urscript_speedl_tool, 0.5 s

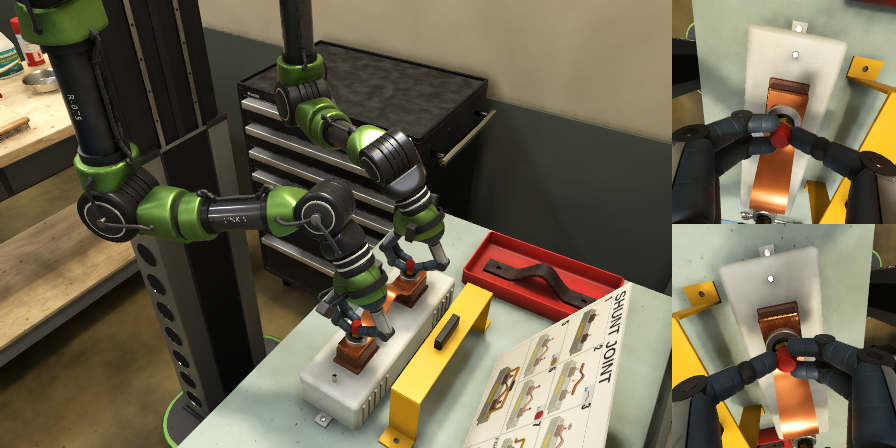R 18 691 581, -4 100 4, -75 -6 66, 7, tips 0 -13 128, 12 11 129, -12 11 129. L 123 690 727, -5 100 3, 86 6 -51, 7, tips 0 12 128, 12 -12 129, -12 -12 129. Base. Camera 1683, -2 62 78, 100 2 0

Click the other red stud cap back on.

speedl(in_tool([0.000, -0.002, -0.022, 0.00, 0.00, 0.00]), a=5) # right
rq_move(255) # right
set_thumb([0.000, 0.000, 0.000]) # right
set_index([0.000, 0.000, 0.000]) # right
set_middle([0.000, 0.000, 0.000]) # right
speedl(in_tool([0.000, 0.003, -0.023, 0.00, 0.00, 0.00]), a=5) # left
rq_move(255) # left
set_thumb([0.000, -0.003, -0.003]) # left
set_index([0.000, 0.000, 0.000]) # left
set_middle([0.000, 0.000, 0.000]) # left
set_base([0.000, 0.000, 0.000])
